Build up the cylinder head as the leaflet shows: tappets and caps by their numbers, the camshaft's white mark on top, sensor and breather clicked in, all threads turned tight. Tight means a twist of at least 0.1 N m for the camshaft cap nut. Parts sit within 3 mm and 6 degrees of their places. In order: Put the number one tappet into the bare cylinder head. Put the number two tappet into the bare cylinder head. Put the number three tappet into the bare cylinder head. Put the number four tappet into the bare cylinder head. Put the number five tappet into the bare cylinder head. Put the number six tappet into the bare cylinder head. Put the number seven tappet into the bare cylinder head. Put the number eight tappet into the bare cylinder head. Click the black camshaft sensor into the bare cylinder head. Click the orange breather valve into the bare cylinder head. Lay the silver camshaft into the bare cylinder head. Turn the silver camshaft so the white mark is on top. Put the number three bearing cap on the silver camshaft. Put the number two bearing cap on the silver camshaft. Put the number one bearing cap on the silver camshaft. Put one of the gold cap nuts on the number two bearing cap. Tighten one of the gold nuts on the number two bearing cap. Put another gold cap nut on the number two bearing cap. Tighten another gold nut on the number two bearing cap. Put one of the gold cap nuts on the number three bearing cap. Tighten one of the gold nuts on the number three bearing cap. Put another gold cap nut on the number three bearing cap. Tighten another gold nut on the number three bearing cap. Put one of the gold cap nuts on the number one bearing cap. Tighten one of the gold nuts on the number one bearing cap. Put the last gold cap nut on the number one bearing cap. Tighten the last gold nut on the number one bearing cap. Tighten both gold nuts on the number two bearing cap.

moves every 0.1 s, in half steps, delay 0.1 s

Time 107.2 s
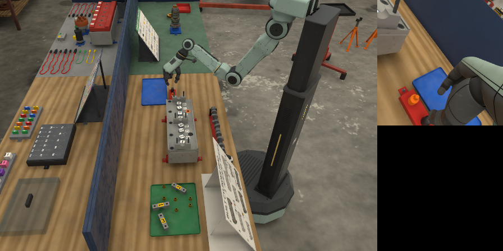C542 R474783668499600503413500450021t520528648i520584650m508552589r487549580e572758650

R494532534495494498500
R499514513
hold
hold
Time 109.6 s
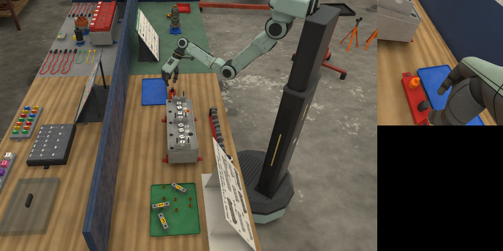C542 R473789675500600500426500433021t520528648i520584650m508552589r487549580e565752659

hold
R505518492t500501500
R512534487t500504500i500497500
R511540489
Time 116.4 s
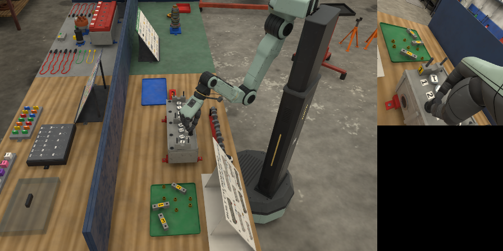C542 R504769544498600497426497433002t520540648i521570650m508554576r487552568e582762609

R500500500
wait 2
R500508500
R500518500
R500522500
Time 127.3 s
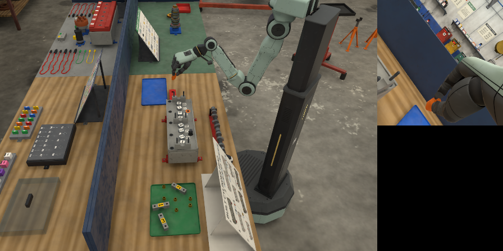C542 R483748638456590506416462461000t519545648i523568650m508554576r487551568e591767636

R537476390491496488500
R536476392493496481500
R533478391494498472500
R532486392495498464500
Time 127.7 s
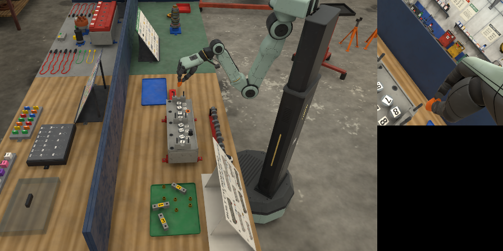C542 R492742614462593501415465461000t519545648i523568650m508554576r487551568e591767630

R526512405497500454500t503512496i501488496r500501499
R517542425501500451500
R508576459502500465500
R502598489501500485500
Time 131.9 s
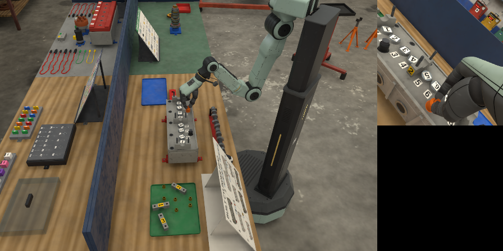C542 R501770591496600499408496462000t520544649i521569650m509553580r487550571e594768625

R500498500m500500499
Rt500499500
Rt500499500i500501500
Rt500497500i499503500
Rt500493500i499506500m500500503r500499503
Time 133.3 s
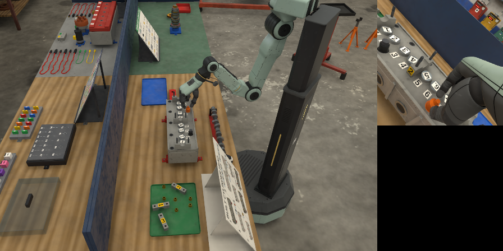C542 R501769591496600499408496462010t519535649i521577651m508552589r487548579e593767625

R503450501
R514428503
R530424506
R542452510
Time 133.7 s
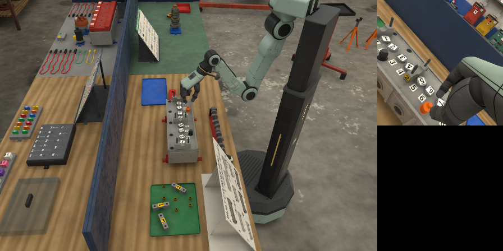C542 R503758592496600499408496462010t519535649i521577651m508552589r487548579e588766623

R547488510
R532504505
hold
hold
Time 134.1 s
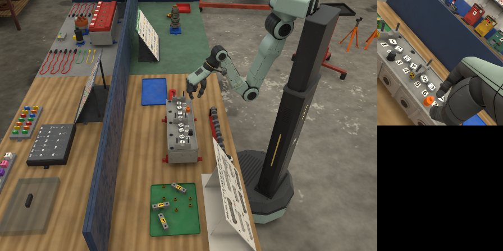C542 R511754593496600499408496462010t519535649i521577651m508552589r487548579e589766624

hold
hold
R501500502
Re507494502
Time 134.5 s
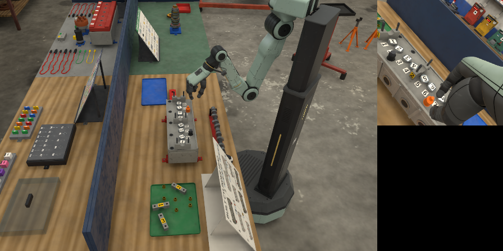C542 R510754593496600499408496462010t519535649i521577651m508552589r487548579e589766624

R500502500e514490503
Re519486504
Re521482505
Re526478505
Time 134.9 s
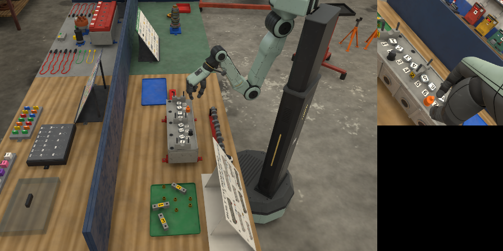C542 R510755593496600499408496462010t519535649i521577651m508552589r487548579e591765624

Re529474508
Re531472508
Re533468509
Re533466509
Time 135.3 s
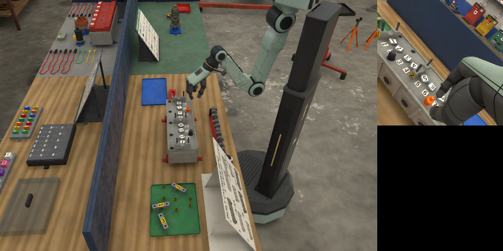C542 R510755593497600499408496462010t519535649i521577651m508552589r487548579e597759626

Re533464509
Re531464509
Re529464508
Re528464506
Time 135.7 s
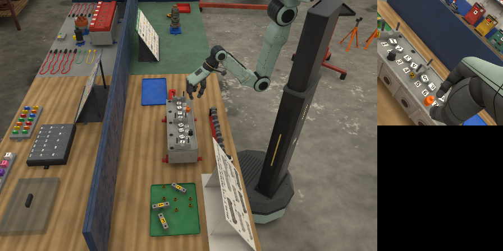C542 R511755593497600499408496462010t519535649i521577651m508552589r487548579e604751628

Re526462507
Re526462507
Re524462506
Re522462507
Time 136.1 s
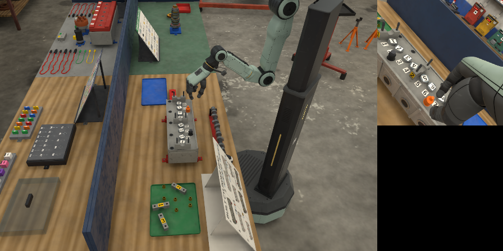C542 R510755593497600499408496462010t519535649i521577651m508552589r487548579e609743629

Re521462505
Re519460506
R500498500e517466504
Re511474502
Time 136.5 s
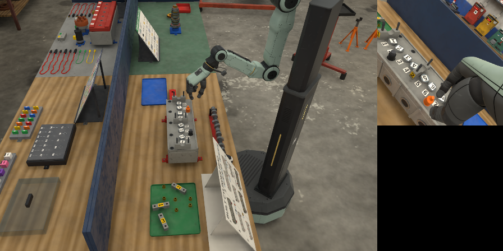C542 R510755593497600499408496462010t519535649i521577651m508552589r487548579e614735630

Re507482502
hold
R500498500e503492501
hold
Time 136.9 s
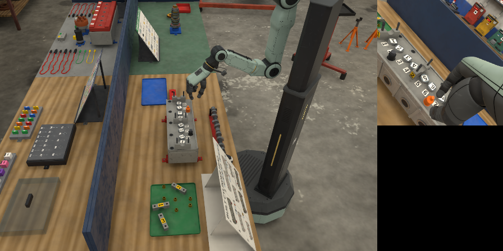C542 R511755593496600499408496462010t519535649i521577651m508552589r487548579e616730631

hold
hold
hold
B500500503
B500500511
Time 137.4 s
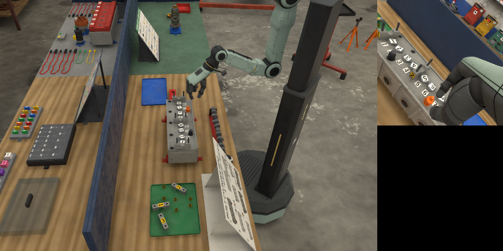C542 R510754593496600499408496462010t519535649i521577651m508552589r487548579e616730631

B500500524
B500500536
R501500497 B500500546
B500500553
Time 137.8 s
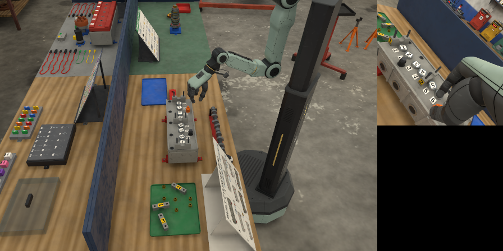C542 R513754583496600498411496454010t519535649i521577651m508552589r487548579e615730630

B500500557
B500500559
B500500559
B500500555
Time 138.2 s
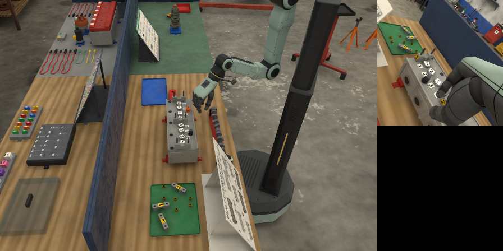C542 R521754563497600498421496439010t519535649i521577651m508552589r487548579e614730627

B500500549
B500500541
B500500531
B500500519
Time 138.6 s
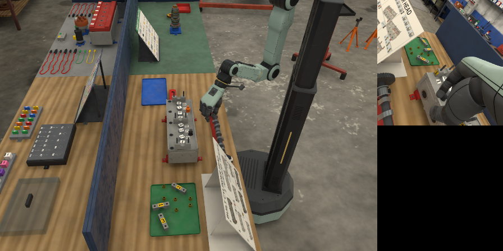C542 R530754548497600498430496429010t519535649i521577651m508552589r487548579e613730624

B499500507
R499498503 B491500500
B478500499
B465500499
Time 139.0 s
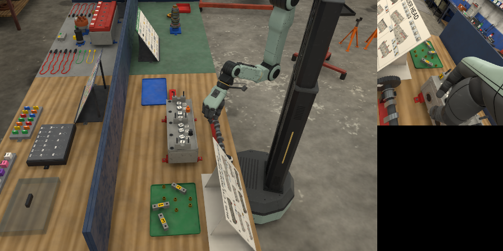C542 R533755546498600497432496427010t519535649i521577651m508552589r487548579e614730623

B456500499
B451500500
R502500499 B451500500
B456500500
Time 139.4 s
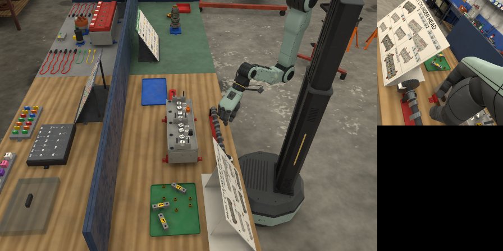C542 R554754541497600497432496427010t519535649i521577651m508552589r487548579e631730620

B465500500
B478500500
B491500500
hold
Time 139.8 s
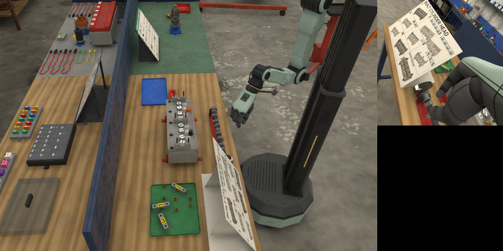C542 R567754538497600497432496427010t519535649i521577651m508552589r487548579e647730616

hold
hold
hold
hold
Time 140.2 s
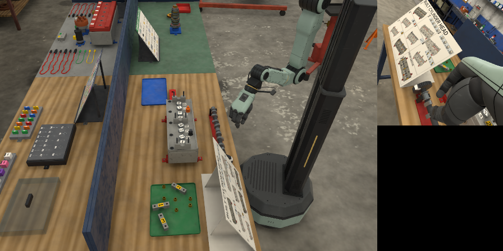C542 R566755538497600497432496427010t519535649i521577651m508552589r487548579e647730616

Rt500498500i500503500m500500501
Rt500487502i500516502m499502516
Rt500470502i502530502m498514540
Rt500461500i506538500m497547556
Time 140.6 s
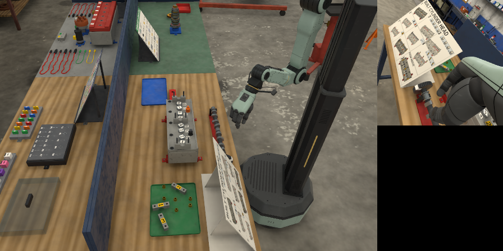C542 R566754538497600497432496427021t519529650i521586652m508552598r487548579e647730616

Rt500464497i507530498m499564543
Ri508520496m502559521
Rm503533503
Rm502514500
